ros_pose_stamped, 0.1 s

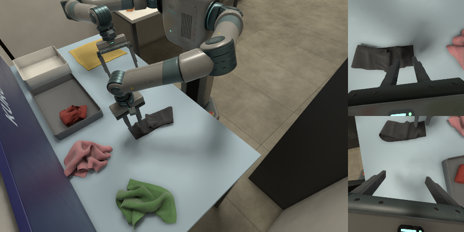R 508 -53 150, 6 34 -94, 87 -48 -12, 125. L 654 155 53, -7 1 -100, 97 -23 -7, 40. Base. Camera 944 610 765, -48 -39 -79, -63 78 0
right_pose: {position: {x: 0.5080, y: -0.0528, z: 0.1496}, orientation: {x: -0.853, y: -0.493, z: -0.111, w: 0.135}}
right_gripper: {position: 0.1252}
left_pose: {position: {x: 0.6544, y: 0.1549, z: 0.0530}, orientation: {x: -0.785, y: -0.618, z: 0.022, w: 0.026}}
left_gripper: {position: 0.0404}
base: {forward: 0.0000, left: 0.0000, turn_left: 0.000}

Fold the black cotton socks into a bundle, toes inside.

right_pose: {position: {x: 0.5081, y: -0.0526, z: 0.1496}, orientation: {x: -0.853, y: -0.493, z: -0.111, w: 0.134}}
left_pose: {position: {x: 0.6504, y: 0.1571, z: 0.0368}, orientation: {x: -0.785, y: -0.618, z: 0.022, w: 0.027}}
base: {forward: 0.0000, left: 0.0002, turn_left: 0.000}
